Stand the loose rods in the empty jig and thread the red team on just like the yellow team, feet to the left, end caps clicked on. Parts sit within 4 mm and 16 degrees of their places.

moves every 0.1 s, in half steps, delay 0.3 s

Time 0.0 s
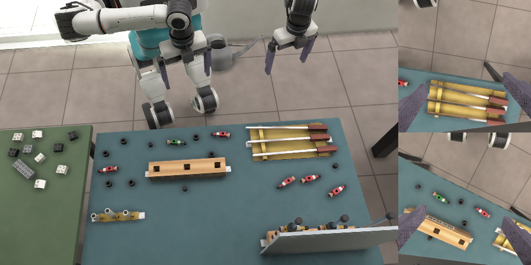C562 R478705409500600500594500535128e404648417 L564719432500600500593500536128e580664504

hold
B500500495
B500500482
B500500465
R498500498 L498500498 B500500451
R496500498 L498500496 B500500441
L498500498 B500500435
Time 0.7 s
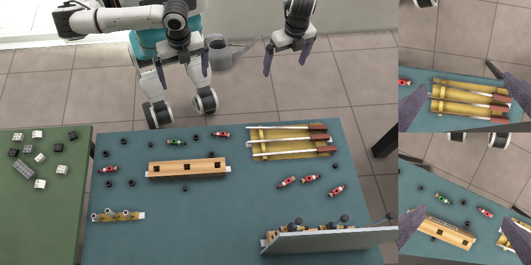C562 R476704409500600500594500533128e402648418 L562719430500600500594500533128e580664501

B500500435
B500500441
B500500451
B500500465
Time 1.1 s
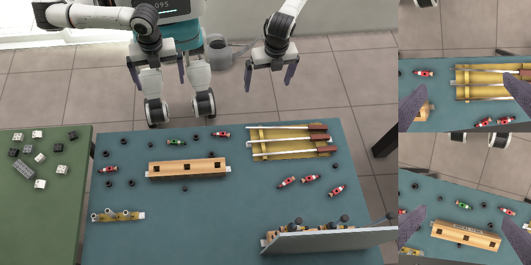C562 R453705405500600500599500514128e385648428 L542719409500600500599500514128e575663479

R502500500 B500500482
L502500502 B505500496
R504500502 L504500502 B517500502
B533500501
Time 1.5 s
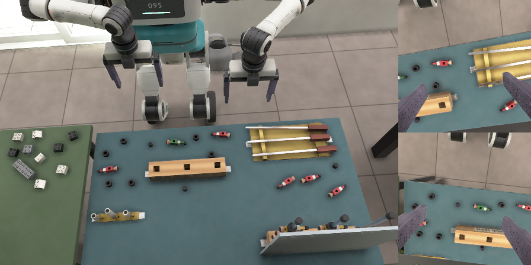C562 R438705406500600500600500500128e372648439 L527719397500600500600500500128e568663460

B546500500
B551500500
B549500500
B540500499
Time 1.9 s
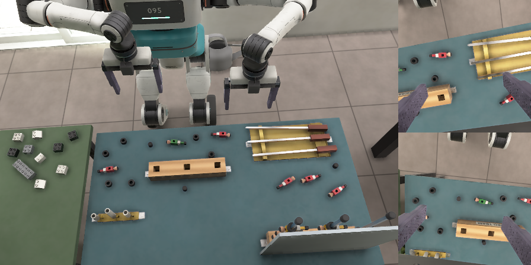C562 R439704396500600500600500500128e372648432 L527719388500600500600500501128e568664452

B525500500
B509500500
hold
hold
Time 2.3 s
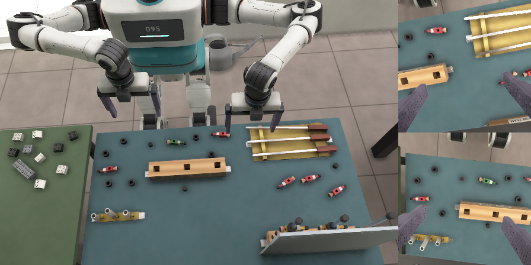C562 R439705376500600500600500500128e372648411 L527719367500600500600500500128e568664431

R500500498
hold
hold
R498504500 L504502502500498500500
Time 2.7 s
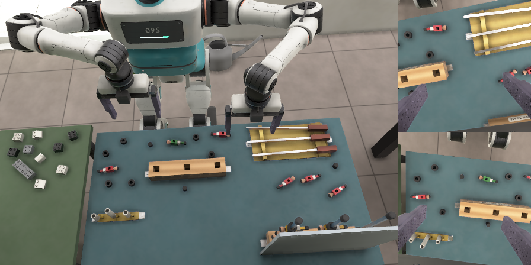C562 R439704376500600500600500500128e372648409 L527719367500600500600500500128e568664429

R483524496 L521514508496490500500
R467548489500498500467 L542528514494482499460
R454568483500496500500 L554536518492474499460
R444582480500494500500 L560540520490466499460
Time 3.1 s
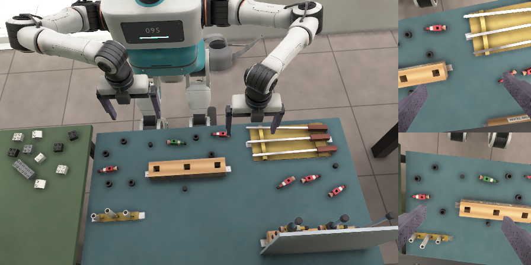C562 R438705375500600500600500500128e372649409 L528719367500600500600500502128e568664429

R440588480500494500500e448540500 L560540520490464497500
R440588482500494500500 L556536518489464495500
R440586482500494500500 L552534517489466495460
R440586480500494500500 L548534517489466495460
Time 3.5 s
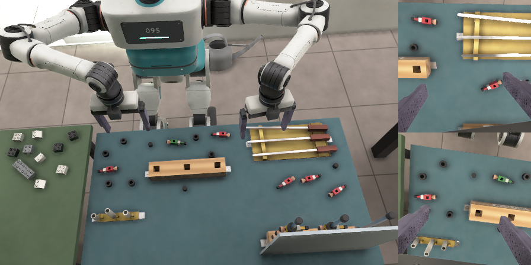C562 R427721372500600500600500504107e363656408 L540728371502600493597500524120e576670438

R442586480500494500500 L548532517489464495465
R442588480500494500500 L548532515491464493500
R440588480498494500500e469536509 L546530515491466493500
R440586480498494502500 L546530515491466493500
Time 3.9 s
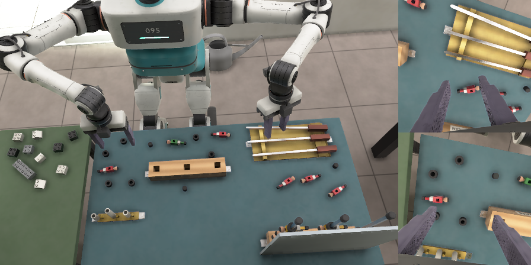C562 R414741368500600500600499508095e352666408 L552735375508599485587500549038e582677448

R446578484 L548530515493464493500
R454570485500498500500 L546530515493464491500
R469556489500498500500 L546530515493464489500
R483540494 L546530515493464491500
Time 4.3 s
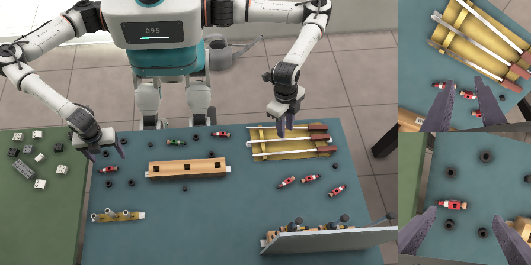C562 R402758364500600500599500513095e345675410 L561741377516597482573500568034e585682456

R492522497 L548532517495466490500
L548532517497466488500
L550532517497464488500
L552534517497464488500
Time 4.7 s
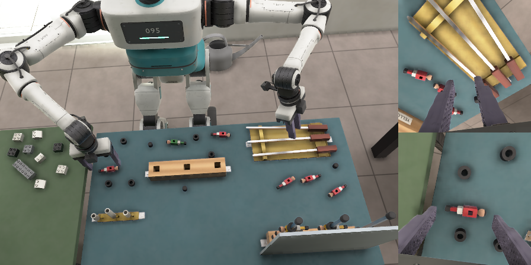C562 R395771362500600500599500514095e343682411 L573749381529594483548501588034e586685460

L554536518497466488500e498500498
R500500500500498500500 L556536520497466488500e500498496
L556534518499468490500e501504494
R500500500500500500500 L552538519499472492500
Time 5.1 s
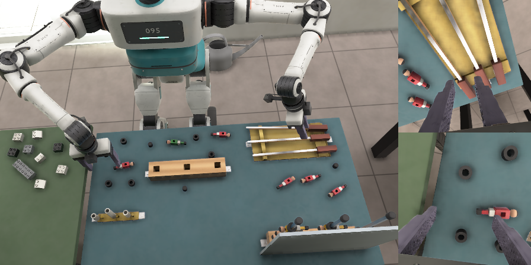C562 R394772362500600500599500514095e342682411 L584757385541591491523500597034e586687460

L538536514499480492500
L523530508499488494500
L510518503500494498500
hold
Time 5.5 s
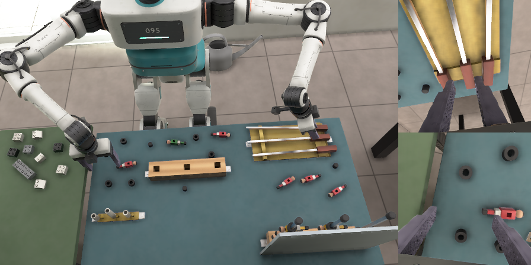C562 R394772362500600500599500515095e342682411 L596765389548588500500500600034e586688459

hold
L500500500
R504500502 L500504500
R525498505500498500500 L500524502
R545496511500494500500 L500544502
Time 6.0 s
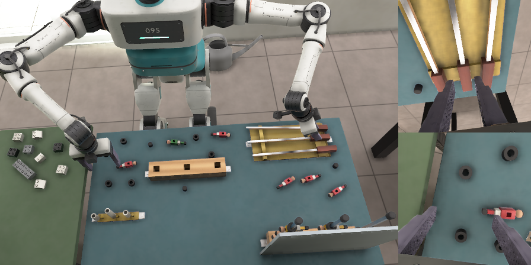C562 R394772362500600500599500515095e342682411 L598768389550587502496500600034e586688457

R550494513500494500500 L500550502502500500500
R543494509500494500500 L500540500500500500466
R525498505 L500522500500500500500
R508500503 L500510500
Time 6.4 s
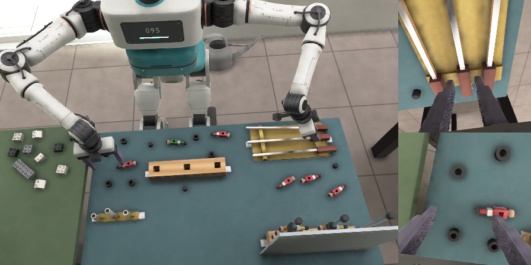C562 R400771363500600500599500517095e345682409 L598773390550587502496500600034e586689456

L500502500
hold
hold
L500494500
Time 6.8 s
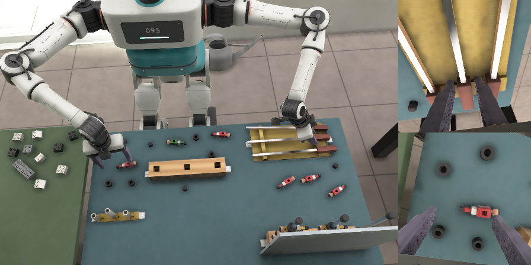C562 R406770364500600500598500519095e348681407 L598779390550587503496499600033e585689453

L496472498
L488448497498500502500
L457440491499500510500
L426444484500500516500
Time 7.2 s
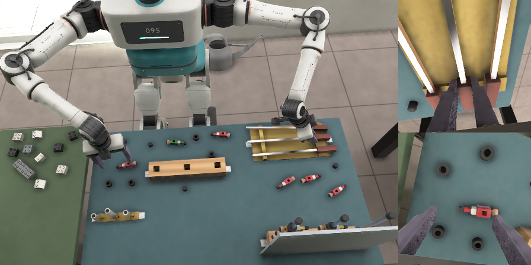C562 R406770364500600500598500519095e348681407 L598779390550587503496499600021e585689454

L407454478500500522500
L399466477499500526500
L395472475499500528500
L393474475499500530500
